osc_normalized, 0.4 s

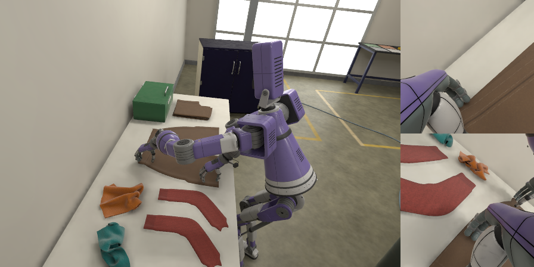R 232 225 29, 0 0 -100, 73 69 0, 60, tips 15 9 125, 21 84 125, 4 84 125, -12 85 122. L 616 337 29, 0 0 -100, -92 -39 0, 60, tips 15 -9 124, 21 -84 125, 4 -84 125, -12 -85 122. Base. Camera -266 1133 991, 46 -70 -54, -80 -59 9

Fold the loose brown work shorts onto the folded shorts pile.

[0.000, -0.001, -0.024, 0.000, 0.000, 0.000, -0.25, 0.000, 0.000, 0.000, 0.000, 0.000, 0.000, 0.000, 0.000, 0.000, 0.000, 0.000, 0.000, -0.001, 0.003, -0.032, 0.000, 0.000, 0.000, -0.25, 0.000, 0.000, 0.000, 0.000, 0.000, 0.000, 0.000, 0.000, 0.000, 0.000, 0.000, 0.000, 0.000, 0.000, 0.000]
